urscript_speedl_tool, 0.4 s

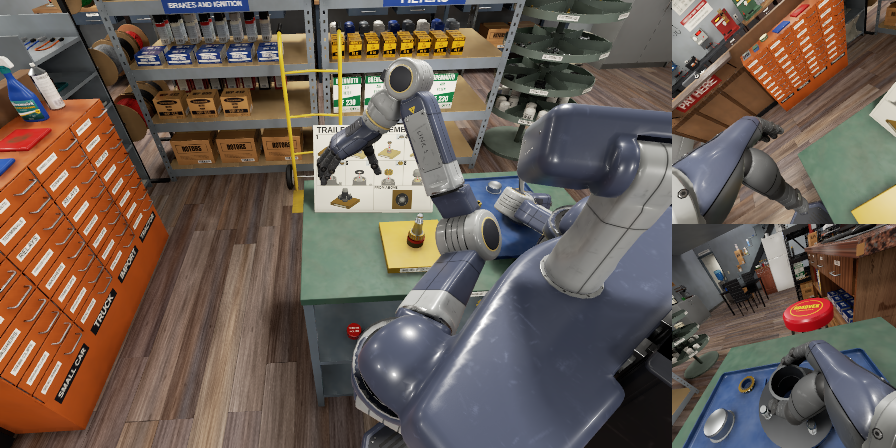R 620 723 873, 16 59 79, 98 0 -20, 42, tips 15 18 124, 24 72 125, 6 79 125, -10 43 56, -22 42 51. L 25 438 631, 8 99 7, 100 -7 -2, 96, tips 15 12 123, 21 -106 124, 4 -106 125, -13 -107 122, -28 -104 102. Base. Camera 813, -1 69 73, 100 2 0

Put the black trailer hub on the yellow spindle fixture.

speedl(in_tool([0.035, 0.000, -0.028, 0.00, 0.00, 0.00]), a=5) # right
rq_move(182) # right
set_thumb([0.000, 0.000, 0.000]) # right
set_index([0.000, 0.000, 0.000]) # right
set_middle([0.000, 0.000, 0.000]) # right
set_ring([0.000, 0.000, 0.000]) # right
set_little([0.000, 0.000, 0.000]) # right
speedl(in_tool([0.000, 0.000, 0.000, 0.00, 0.00, 0.00]), a=5) # left
rq_move(0) # left
set_thumb([0.000, 0.000, 0.000]) # left
set_index([0.000, 0.000, 0.000]) # left
set_middle([0.000, 0.000, 0.000]) # left
set_ring([0.000, 0.000, 0.000]) # left
set_little([0.000, 0.000, 0.000]) # left
set_base([0.000, 0.000, 0.000])
